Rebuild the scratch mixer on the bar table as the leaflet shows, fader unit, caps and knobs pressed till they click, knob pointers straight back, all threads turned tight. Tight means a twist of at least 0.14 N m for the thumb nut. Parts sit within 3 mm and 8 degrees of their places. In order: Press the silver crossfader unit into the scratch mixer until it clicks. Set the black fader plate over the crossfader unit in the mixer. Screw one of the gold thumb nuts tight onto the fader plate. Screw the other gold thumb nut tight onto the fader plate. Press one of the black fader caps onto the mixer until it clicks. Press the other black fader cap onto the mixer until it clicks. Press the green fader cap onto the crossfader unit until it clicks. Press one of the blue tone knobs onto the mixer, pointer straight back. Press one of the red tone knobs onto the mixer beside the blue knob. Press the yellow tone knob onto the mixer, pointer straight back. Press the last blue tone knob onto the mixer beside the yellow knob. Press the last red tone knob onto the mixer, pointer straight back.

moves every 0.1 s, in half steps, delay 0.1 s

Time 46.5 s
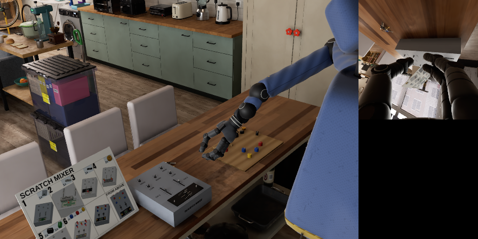C526 R517725631428568488537523410022t500477677i515521678m485521678e669630685

R562500608503520520500e625514464
R562500613503522511500e606506465
R560500614502522507500e587498467
R560498614501520502500
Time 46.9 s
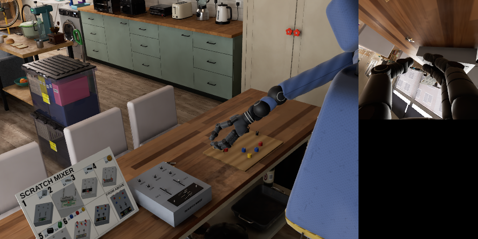C526 R530725655419559500520528406022t500477677i515521678m485521678e696633678

R562498614502520499500
R560496614500522487500
R557496611497522474500
R554500612494520465500e488466507
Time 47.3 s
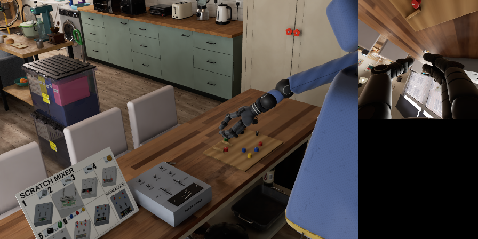C526 R544726685426566513506526404022t500477677i515521678m485521678e710630672

R554510614490520457500
R555520617487520454500
R554534614485520454500
R551544609485520454500
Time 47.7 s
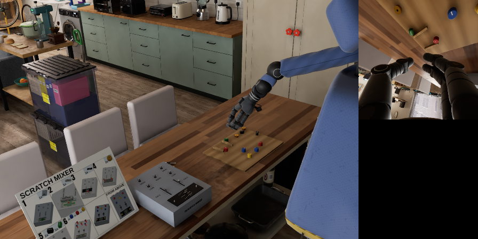C526 R557732711451586515499516401022t500477677i515521678m485521678e701624677

R545550601483520451500e377480541
R533554579483516451500
R519554554483510453500
R510550528485506458500
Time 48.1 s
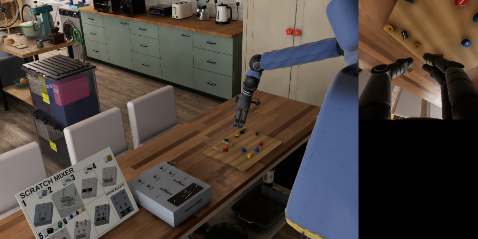C526 R566745729483598506492504400022t500477677i515521678m485521678e675622684

R501542511487504465500e365498520
R498530499494502477500e403494511
R497518497499500489500
R499508496
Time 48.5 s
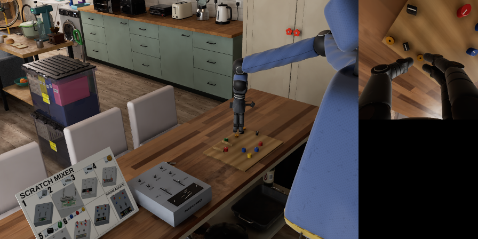C526 R567752731499600500491500400022t500477677i515521678m485521678e658621686

hold
R499498496
hold
hold
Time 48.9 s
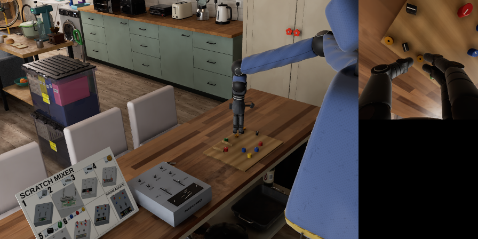C526 R567753731500600500491500400022t500477677i515521678m485521678e656621686

R499500496
R499504496
R499506496
R499506496
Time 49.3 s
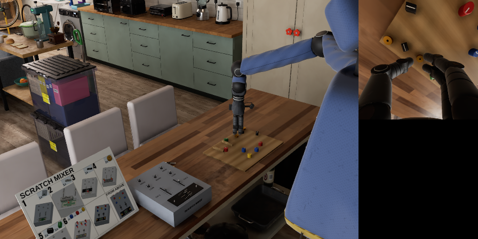C526 R567754730500600500491500400022t500477677i515521678m485521678e655622686

R499506496
R499506496
R499506496
R499504496
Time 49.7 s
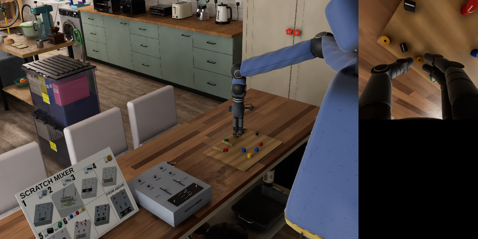C526 R566756730500600500491500400022t500477677i515521678m485521678e655623686

R501504498
R501504498
R501506496
R501506496
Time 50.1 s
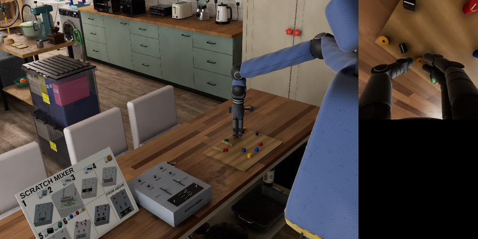C526 R566758730500600500491500400022t500477677i515521678m485521678e654624686

R501506498
R499504498
R499502496
R501496496
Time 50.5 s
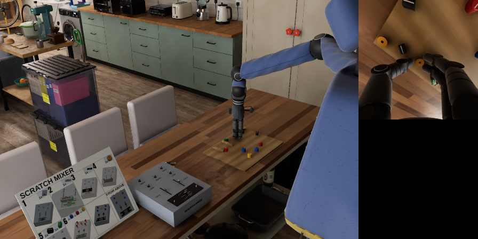C526 R567760730500600500491500400022t500477677i515521678m485521678e654625686

Ri500501500
hold
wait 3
R499496498t500505500i500495500m500495500
hold
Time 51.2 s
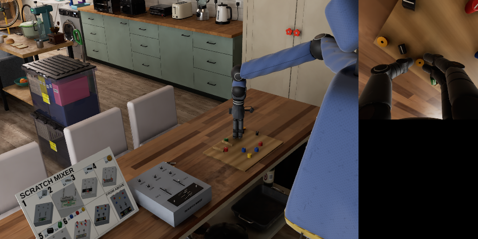C526 R567760730500600500491500400022t500477677i515522678m485521678e654625686

R499496496t500505500m500495500
Rt500505500i500495500m500494500
Rt500505500i500495500
Rt500499500i500495500m500499500
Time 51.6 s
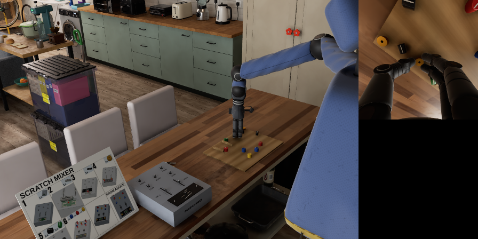C526 R566760730500600500491500400012t500482677i515516678m485517679e654625686

Rt500502499i500499500m500497499
Rt500506497i500497498m500494497
Rt500510496i500497498m500493497
Rt500509497i500496498
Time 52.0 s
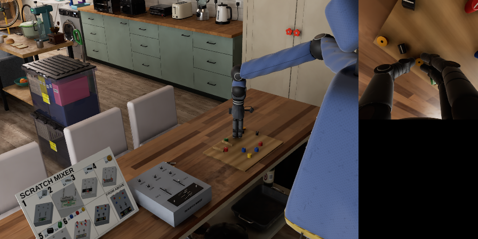C526 R566760730500600500491500400010t500482677i515514678m485515679e654625686

hold
hold
Ri500495498
Rm500493498
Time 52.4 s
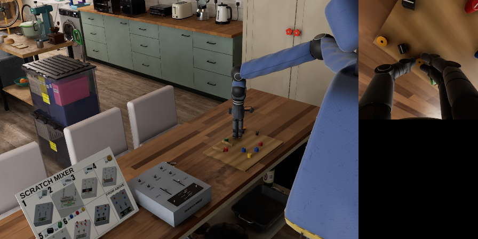C526 R566760730500600500491500400008t500484677i515514678m485515678e654625686

hold
hold
hold
hold
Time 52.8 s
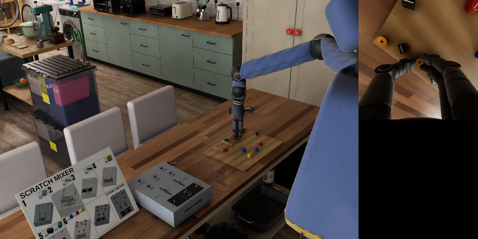C526 R566760730500600500491500400008t500484677i515514678m485515679e654625686

R501486498
R501466496
R501446496501500502500
R504434495504500507500
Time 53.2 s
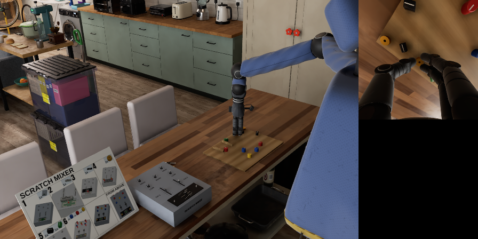C526 R567754730499600500491500400008t500484677i515514678m485515679e657622686

R502426492509498519500
R501422484516492532500
R496420470520482539500t500509497m500492497e633494473
R484424447523470540500t500510496i500494498e633502466
